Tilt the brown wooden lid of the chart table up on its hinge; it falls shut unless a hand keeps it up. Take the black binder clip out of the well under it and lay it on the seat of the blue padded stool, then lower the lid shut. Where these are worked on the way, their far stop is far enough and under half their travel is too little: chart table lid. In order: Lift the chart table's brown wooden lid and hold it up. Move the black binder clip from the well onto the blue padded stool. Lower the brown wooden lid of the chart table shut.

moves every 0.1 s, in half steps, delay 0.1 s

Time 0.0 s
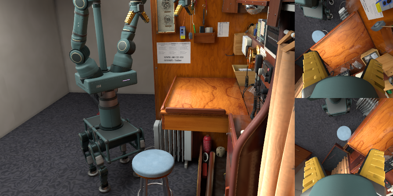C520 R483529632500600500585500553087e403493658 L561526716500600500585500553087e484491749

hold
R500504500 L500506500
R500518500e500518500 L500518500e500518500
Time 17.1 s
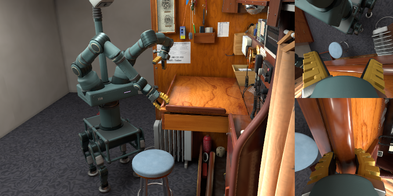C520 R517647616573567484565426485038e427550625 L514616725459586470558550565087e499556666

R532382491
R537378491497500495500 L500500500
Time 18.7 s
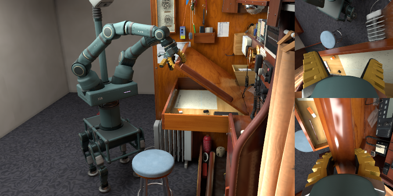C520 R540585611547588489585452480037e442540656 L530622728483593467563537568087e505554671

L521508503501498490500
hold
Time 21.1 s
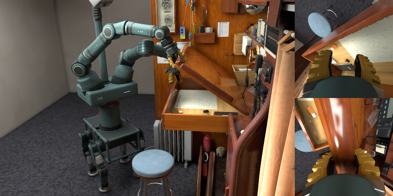C520 R540585611547588489585452480037e442540656 L544642697508589456584519552053e493569655

L552544425494512483500e491530486
L554542428492510484500e497532488
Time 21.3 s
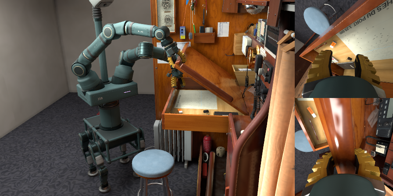C520 R540585611547588489585452480037e442540656 L549646690511588453587515548053e492572654

L556542432493510485500e505534492
L561542431494508487500e511536495
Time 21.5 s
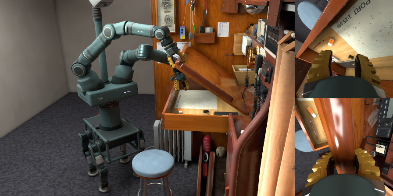C520 R540585611547588489585452480037e442540656 L554650682514586451589511544053e491575653

L564540433494508487500e515536498
L568538436495508489500e519536500
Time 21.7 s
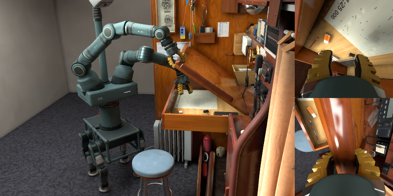C520 R540585611547588489585452480037e442540656 L560655675516584448591508541053e492579652

L569538437495508489500e524538504
L569534440496506490500e525538506
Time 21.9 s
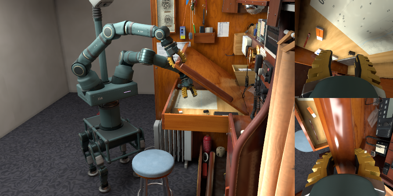C520 R540585611547588489585452480037e442540656 L567659668518582446592505538053e494583652

L567530446497504492500
L554522459498502494500
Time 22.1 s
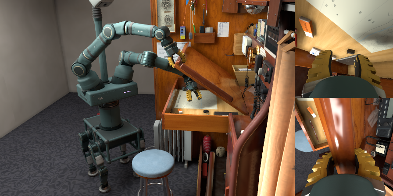C520 R540585611547588489585452480037e442540656 L573662662519581445593502535053e497587653

L538516474498502497500
L522508486
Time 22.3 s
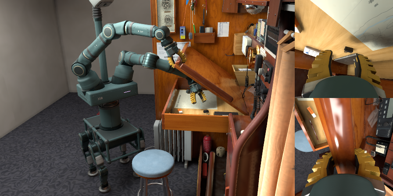C520 R540585611547588489585452480037e442540656 L579665657520580444594501534053e500589654

L510504496
hold
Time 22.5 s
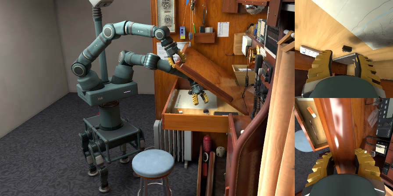C520 R540585611547588489585452480037e442540656 L582666655520580443594501534053e501590655

hold
hold
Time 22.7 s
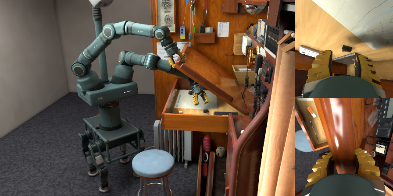C520 R540585611547588489585452480037e442540656 L582666655520580443594501534053e501591655

hold
hold
L503502501
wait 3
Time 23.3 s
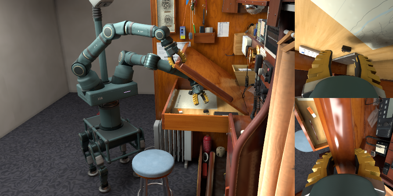C520 R540585611547588489585452480037e442540656 L582666656520580443594500534053e502591655

L508510490
L517518478
L523530469
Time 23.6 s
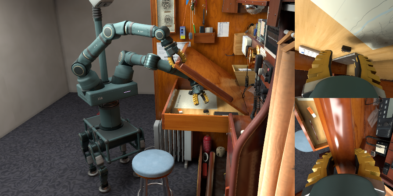C520 R540585611547588489585452480037e442540656 L583667654520580443594500534053e502592655

L526536462500498500500e509534504
L522536467
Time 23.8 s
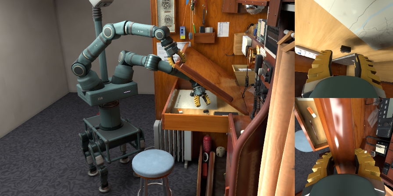C520 R540585611547588489585452480037e442540656 L585670651520580443594501534053e504595656

L515530474
L508524483
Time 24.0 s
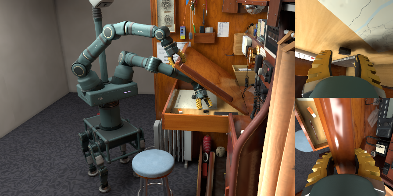C520 R540585611547588489585452480037e442541656 L587673648520580444594500535053e504597656

L504520488
hold
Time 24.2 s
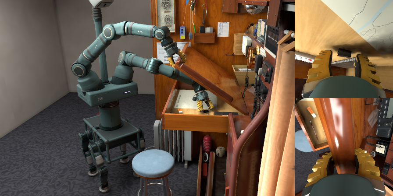C520 R540585611547588489585452480037e442541656 L588675646521580444594500535053e505599656

L502504496
hold
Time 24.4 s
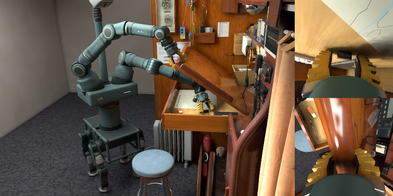C520 R540585611547588489585452480037e442541656 L588676646521580444594500535053e505599656

L500502500500500500464
hold
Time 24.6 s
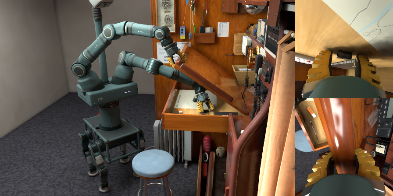C520 R540585611547588489585452480037e442541656 L588676645521580444594500535053e505599656

hold
hold
